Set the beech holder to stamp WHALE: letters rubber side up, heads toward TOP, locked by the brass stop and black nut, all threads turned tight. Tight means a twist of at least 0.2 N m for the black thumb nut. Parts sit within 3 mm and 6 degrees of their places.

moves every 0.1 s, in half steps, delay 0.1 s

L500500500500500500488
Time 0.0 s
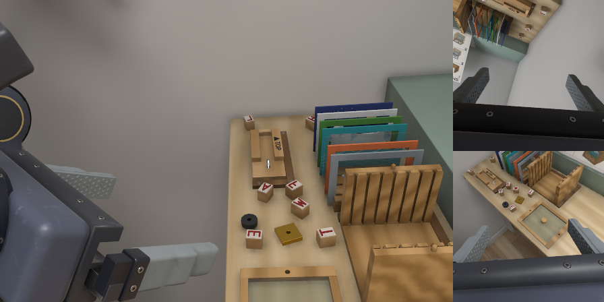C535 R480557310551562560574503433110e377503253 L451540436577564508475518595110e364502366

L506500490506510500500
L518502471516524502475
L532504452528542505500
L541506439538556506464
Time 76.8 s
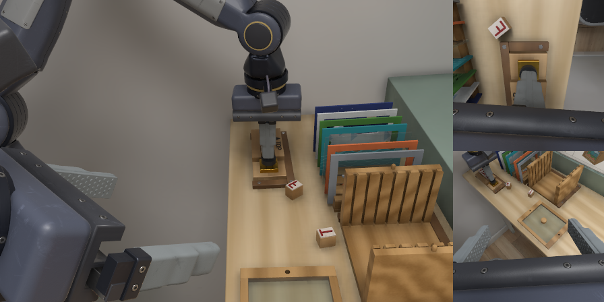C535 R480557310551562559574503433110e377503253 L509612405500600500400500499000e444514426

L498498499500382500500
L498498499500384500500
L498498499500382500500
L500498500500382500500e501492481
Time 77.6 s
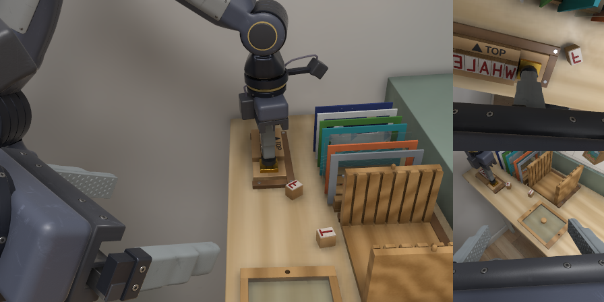C535 R480557310551562559574503433110e377503253 L509612405500600500524500403000e445509415

L498498499500384500500
L497500501500382500500
L498500499500382500500
L498498499500384500500
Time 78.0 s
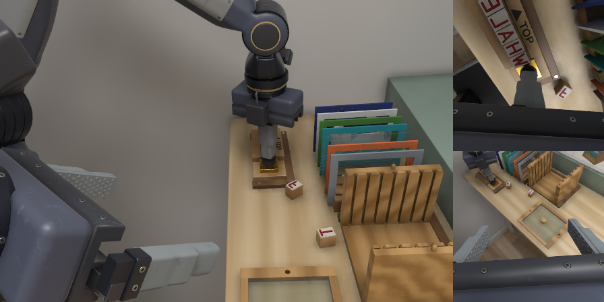C535 R480557310551562559574503433110e377503253 L509612405500600500591500459000e445507408

L497498501500384500500
L497498501500382500500
L498500499500382500500
L498500499500384500500
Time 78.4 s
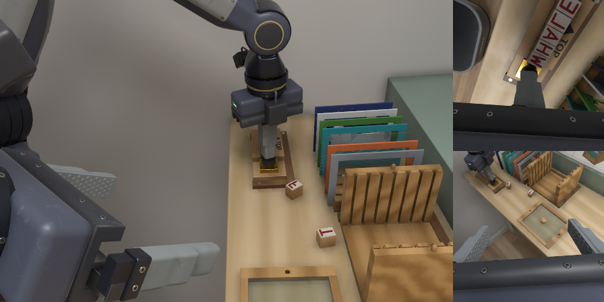C535 R480557310551562559574503433110e377503253 L509612405500600500589500546000e446506401

L499498502501386498500
L497498501500384500500
L498500499500392500500
L498508499500434500500e510510463
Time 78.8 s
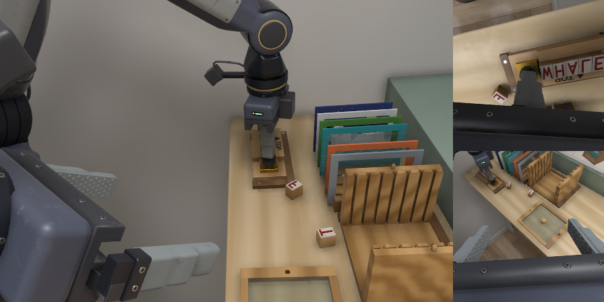C535 R480557310551562559574503433110e377503253 L509612405500600499521501598000e447506391

L497514501500478500500e511510477
L497512501
hold
hold
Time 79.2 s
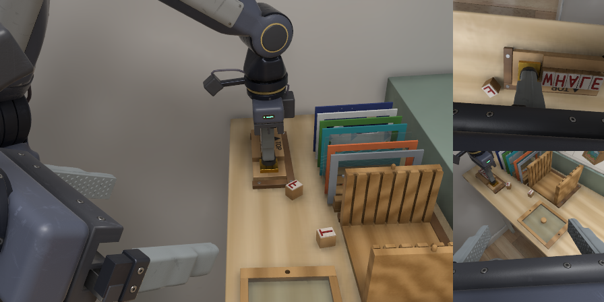C535 R480557310551562560574503433110e377503253 L509613405500600500502500600000e449508386

L499508502500550500500
L499508502500600500500
L499508502500618500500
L499508502500622500500
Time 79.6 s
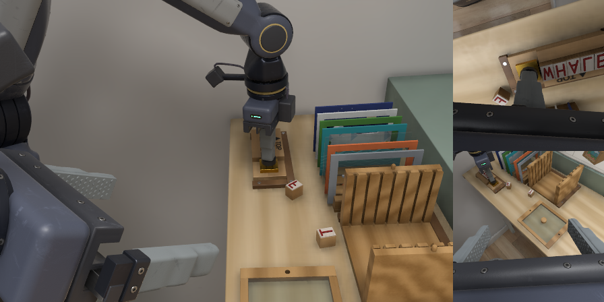C535 R480557310551562560574503433110e377503253 L509613405500600500547500588000e448507390

L499508502498620499500
L497508501498620499500
L498508499500620500500
L498508499500622500500
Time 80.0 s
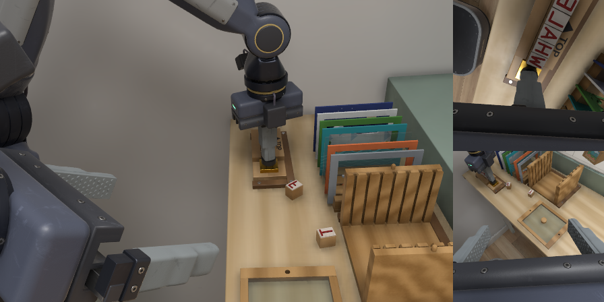C535 R480557310551562560574503433110e377503253 L509613405500600500598500518000e447507399

L498508499500618500500
L498508499500620500500
L498508499500622500500
L498508499500620500500
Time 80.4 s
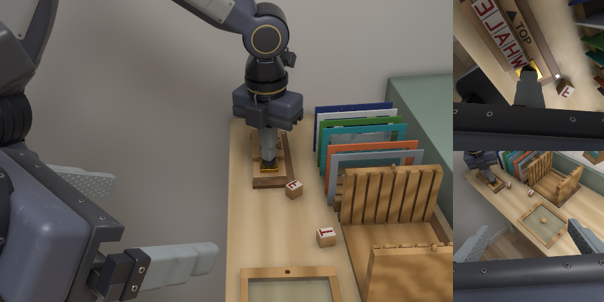C535 R480557310551562560574503433110e377503253 L509613405500600500576500435000e446507407

L498508499500622500500
L498508499500622500500
L498508499500620500500
L498508499500620500500
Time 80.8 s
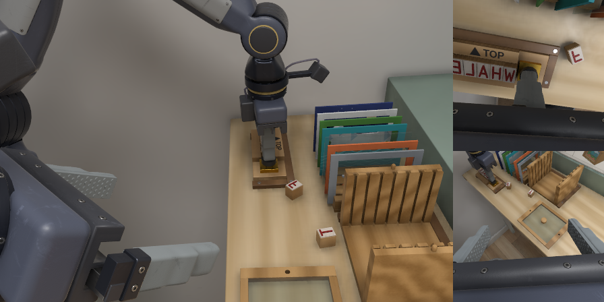C535 R480557310551562560574503433110e377503253 L509613405500600500496500400000e446509414

L496508500500620500500
L496508500500620500500
L497508501500620500500
L497508501500620500500
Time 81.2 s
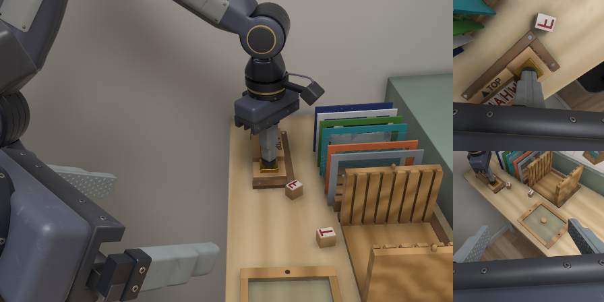C535 R480557310551562560574503433110e377503253 L509613405500600500419500441000e445511420

L497508501500620500500
L497508501500622500500
L497506501500620500500
L497506501500622500500
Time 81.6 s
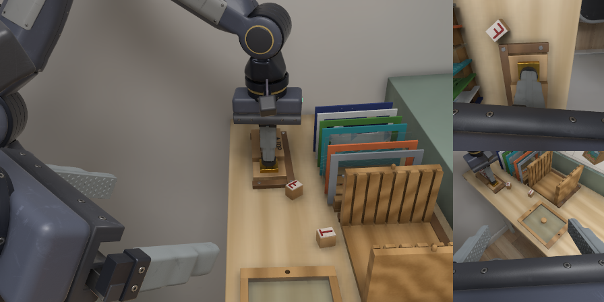C535 R480557310551562560574503433110e377503253 L509613405500600500404500527000e445514426

L497506501500618500500
L497506501500620500500
L499506502500622500500e502526533
L499506502500612500500
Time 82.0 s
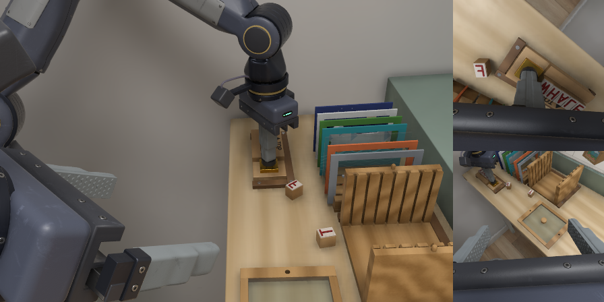C535 R480557310551562560574503433110e377503253 L509613405500600500460500592000e445517431

L499506502498572499500
L497506501498526499500
hold
hold
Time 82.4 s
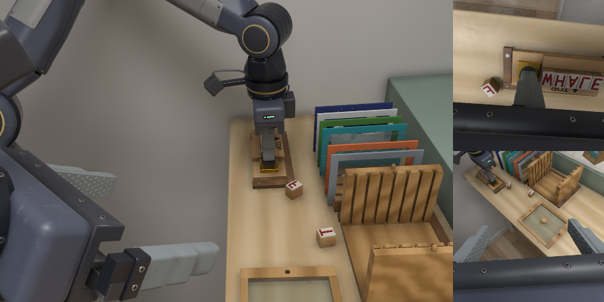C535 R480557310551562560574503433110e377503253 L509613405500600499501501600000e445520435

L498496499500502500534
L498486499500494500500
L498484499501456498500
L497490501501412498500
L498496499500392500500
